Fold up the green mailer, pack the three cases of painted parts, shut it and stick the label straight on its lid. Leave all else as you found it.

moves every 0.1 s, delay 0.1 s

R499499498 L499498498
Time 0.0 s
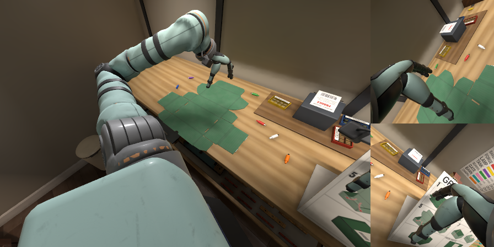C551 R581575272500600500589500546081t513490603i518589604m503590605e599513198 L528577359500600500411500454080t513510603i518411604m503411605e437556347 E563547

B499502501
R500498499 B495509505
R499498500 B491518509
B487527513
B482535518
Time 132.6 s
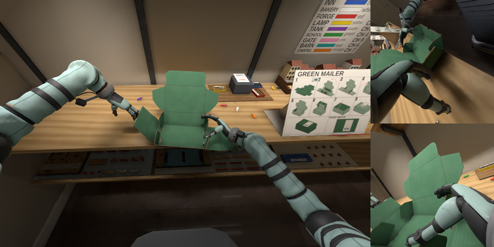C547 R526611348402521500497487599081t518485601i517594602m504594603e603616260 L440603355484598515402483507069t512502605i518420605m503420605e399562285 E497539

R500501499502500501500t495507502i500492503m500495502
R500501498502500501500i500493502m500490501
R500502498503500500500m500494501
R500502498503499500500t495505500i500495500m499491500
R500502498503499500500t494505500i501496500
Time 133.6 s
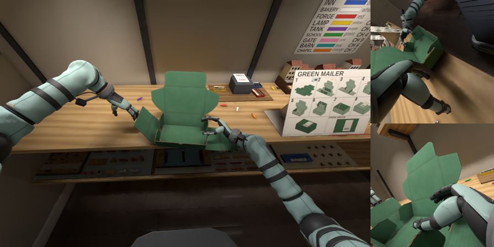C547 R527612348402521500496480598056t520509605i518576606m504579605e599619259 L440603355484598515402483507069t512502605i518420605m503420605e399562285 E497539

R499503498504500500500t497526491i500477495m499481498
R499502499505499500500t499519492i500481494m499482497
R500503499505499500500t499510496i500488496m499485498
R500503499505499500500t500507497i500491497m499489498
R500503499506498500500t499504499i500492498m499494500
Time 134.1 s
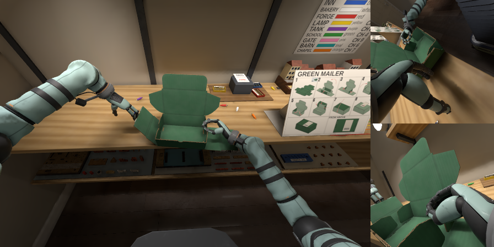C547 R527614348402521501494470595000t516542597i517549602m505553602e594622257 L440603355484598515402483507069t512502605i518420605m503420605e399562285 E497539

R500503499505499501500t499499502i500494499m499497501
Rt498494504i499498500m499501502
Rt498491504i499500500m499503501
Rt498489504i500502500m499504501
Rt498487504i500503501
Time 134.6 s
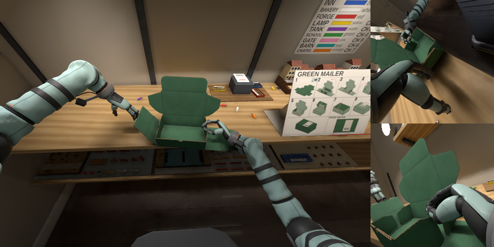C547 R527615348402521501493464593000t516541599i517549604m504550603e591623257 L440603355484598515402483507069t512502605i518420605m503420605e399562285 E497539

Rt497486504i500503501m500503501
Rt497486504
Rt496486504i500502501
Rm499501501
Rt496487503i500502500
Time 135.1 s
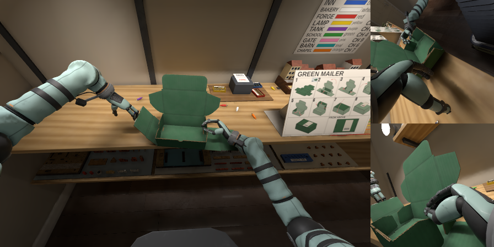C547 R527614348402521501493465593004t517537601i517553605m504554604e592623257 L440603355484598515402483507069t512502605i518420605m503420605e399562285 E497539

hold
R499503497499500500500m499501500
R499503496497500500500
R499504495494500501500
R499504495493500501500
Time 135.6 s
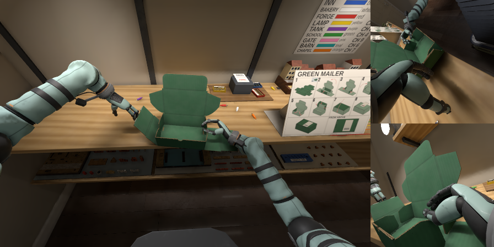C547 R527614348402521500493467594009t517534602i517555605m504556605e594622257 L440603355484598515402483507069t512502605i518420605m503420605e399562285 E497539

R498504495493500501500
R498505495493500501500
R498505495494500500500
R499505496496500500500t494489503
hold
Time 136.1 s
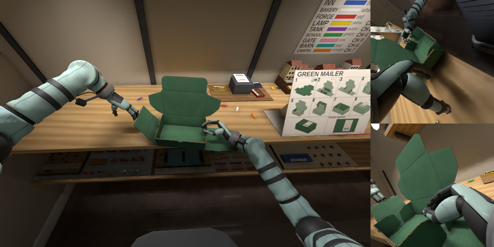C547 R527614346402520498493477597008t519535602i517555605m504556605e597620257 L440603355484598515402483507069t512502605i518420605m503420605e399562286 E497539

hold
hold
R498506498501500500500t494496502i500495500m499496500
R498506499503500500500t495505499i500489498m499493499
R498506499503500500500t496515494i500483495m499490497
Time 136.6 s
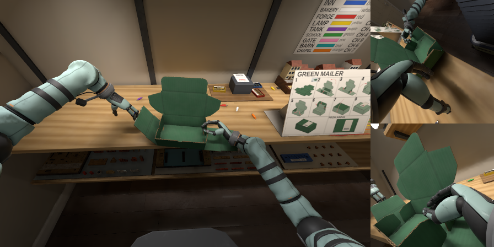C547 R527614346402520498493476597005t519536602i517553605m504553605e597620257 L440603355484598515402483507069t512502605i518420605m503420605e399562286 E497539

R499505500503500500500t498520489i499481492m500490496
R500504501503500500500i499482492m500492497
R500504501503500500500
R500504501503500500500
R500503501503500501500t500515491i501481491m499497499
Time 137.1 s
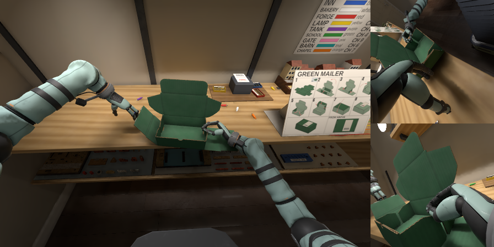C547 R527615347402521500493469595000t516544599i516548604m505543601e594622257 L441603355484598515402483507069t512502605i518420605m503420605e399562286 E497539

Ri500480491m499497499
hold
hold
Rt501516491m500497499
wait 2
R501503501t501515491
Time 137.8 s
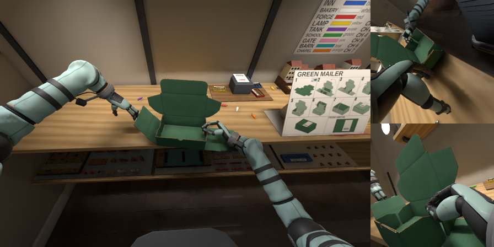C547 R527615347402521500493466594000t515544600i519547605m504541601e592623257 L441603355484598515402483507069t512502605i518420605m503420605e399562286 E497539

R501503502t501514492i498481492m500498500
R501503503i498482492
R501503503 L503499500500500499500t500503500i500497500m500498500
R500503502t501514492i499481491 L513496499500500494500m500497500
R500503501499500500500 L524493497501501489500
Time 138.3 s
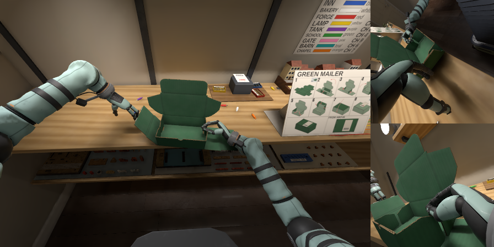C547 R527615348402521500493466594000t515544600i516548605m504540602e592623257 L442603355486598515401485507072t512503605i518418605m503419605e399562286 E497539

L528492497501501487500t500502500i500498501m500496500
Ri497482492 L529493497500501486500
Rt501513493 L531495498500501486500m500495500
L532498498500500486500m500494499
Rm500498499 L532501497499500488500m500494499
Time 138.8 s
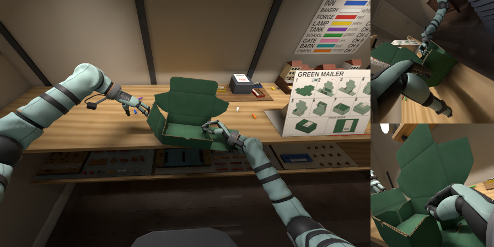C547 R527616348402522500493466594000t514544600i519547606m504540602e592623257 L458599354511598516401510509077t512506605i518415606m503417606e401567286 E497539

Rt501511494i498484493m500499500 L530504497499500489500t500498500m500500499
Rt500505498i498489495m500502501 L528507497500500489500i500502500m500503500
Rt500501500i499491497m499503502 L525512498499500489500t500496500m500505501
L522517500499500489500t500496500i500502500m500505501
L519519501500500490500i500503499m500503500
